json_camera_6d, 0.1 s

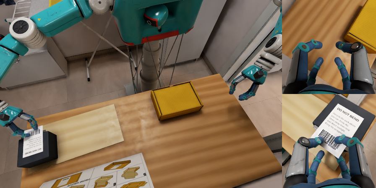R -474 156 636, 56 71 44, -83 48 29, 36, tips 0 -24 123, 25 0 123, 0 25 123, -25 0 123. L 407 -1 625, -41 78 47, -90 -28 -33, 44, tips 0 29 123, 28 0 123, 0 -29 123, -28 0 123. Base. Camera 708, -1 -49 -87
{"right": {"position": [-0.474, 0.156, 0.636], "rotation": [0.002, 0.523, -0.852, -0.830, 0.476, 0.290], "gripper": 0.036, "thumb": [0.000, -0.024, 0.123], "index": [0.025, 0.000, 0.123], "middle": [0.000, 0.025, 0.123], "ring": [-0.025, 0.000, 0.123]}, "left": {"position": [0.407, -0.001, 0.625], "rotation": [0.124, 0.560, -0.819, -0.903, -0.277, -0.327], "gripper": 0.044, "thumb": [0.000, 0.029, 0.123], "index": [0.028, 0.000, 0.123], "middle": [0.000, -0.029, 0.123], "ring": [-0.028, 0.000, 0.123]}, "base": [0.000, 0.000, 0.000]}

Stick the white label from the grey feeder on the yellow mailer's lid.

{"right": {"position": [-0.474, 0.156, 0.636], "rotation": [0.003, 0.523, -0.852, -0.830, 0.476, 0.290], "gripper": 0.029, "thumb": [0.000, -0.018, 0.123], "index": [0.020, 0.000, 0.123], "middle": [0.000, 0.020, 0.123], "ring": [-0.020, 0.000, 0.123]}, "left": {"position": [0.407, 0.000, 0.625], "rotation": [0.124, 0.561, -0.819, -0.903, -0.277, -0.327], "gripper": 0.044, "thumb": [0.000, 0.029, 0.123], "index": [0.028, 0.000, 0.123], "middle": [0.000, -0.029, 0.123], "ring": [-0.028, 0.000, 0.123]}, "base": [0.000, 0.000, 0.000]}
